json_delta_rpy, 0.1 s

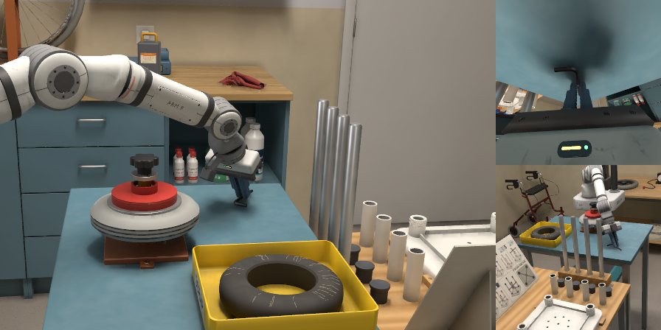R 772 456 23, 31 40 -86, -80 60 0, 6. Base. Camera 511 -932 534, 18 94 -30, 98 -18 4

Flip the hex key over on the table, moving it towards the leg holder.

{"arm": {"position": {"x": 0.1, "y": 0.0, "z": -2.5}, "grip": 0.00}}
